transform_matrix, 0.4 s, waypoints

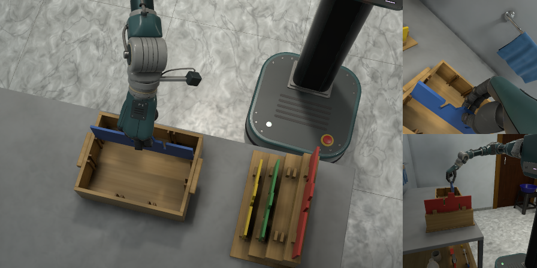R 513 -388 177, 1 -5 -100, 100 10 1, 1, tips 15 40 124, 24 56 125, 7 56 125, -10 43 56, -22 42 51. Base. Camera 853 -152 1319, -31 -10 -94, -29 96 0
matrix: -0.097 0.995 0.013 0.513 0.994 0.097 -0.053 -0.388 -0.054 0.007 -0.999 0.177; gripper: 0.001; thumb: 0.015 0.040 0.124; index: 0.024 0.056 0.125; middle: 0.007 0.056 0.125; ring: -0.010 0.043 0.056; little: -0.022 0.042 0.051
base: 0.000 0.000 0.000

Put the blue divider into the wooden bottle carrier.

matrix: -0.093 0.996 0.004 0.513 0.994 0.093 -0.059 -0.388 -0.059 -0.001 -0.998 0.136; gripper: 0.000; thumb: 0.015 0.052 0.120; index: 0.022 0.050 0.123; middle: 0.006 0.048 0.122; little: -0.021 0.041 0.051
